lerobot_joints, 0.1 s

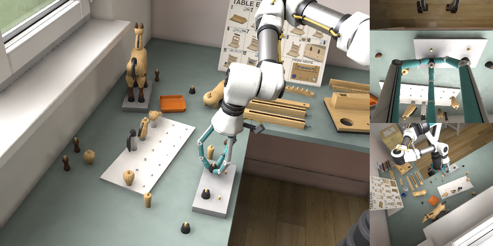R joints 104 43 -112 140 71 -74 39, 454 -82 778, 13 3 -99, 49 87 9, 15, tips 0 -13 198, 11 7 198, -13 7 199. Torso joints 248. Base. Camera 366 727 1535, 17 -78 -60, -97 -25 5
{"j1.pos": 104.0, "j2.pos": 42.6, "j3.pos": -112.3, "j4.pos": 139.6, "j5.pos": 71.2, "j6.pos": -74.5, "j7.pos": 39.2, "grip.pos": 9, "thumb_x.pos": 0.0, "thumb_y.pos": -13.0, "thumb_z.pos": 198.2, "index_x.pos": 11.4, "index_y.pos": 7.1, "index_z.pos": 198.2, "middle_x.pos": -13.3, "middle_y.pos": 7.2, "middle_z.pos": 199.2, "t1.pos": 248.1, "forward.pos": 0.0, "left.pos": 0.0, "turn_left.pos": 0.0}

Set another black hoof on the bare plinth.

{"j1.pos": 103.0, "j2.pos": 42.5, "j3.pos": -112.9, "j4.pos": 139.0, "j5.pos": 69.7, "j6.pos": -74.0, "j7.pos": 39.2, "grip.pos": 0, "thumb_x.pos": 0.0, "thumb_y.pos": 0.0, "thumb_z.pos": 193.8, "index_x.pos": -6.4, "index_y.pos": 0.2, "index_z.pos": 192.4, "middle_x.pos": 6.1, "middle_y.pos": -3.5, "middle_z.pos": 191.2, "t1.pos": 247.6, "forward.pos": -0.1, "left.pos": 0.1, "turn_left.pos": 0.0}
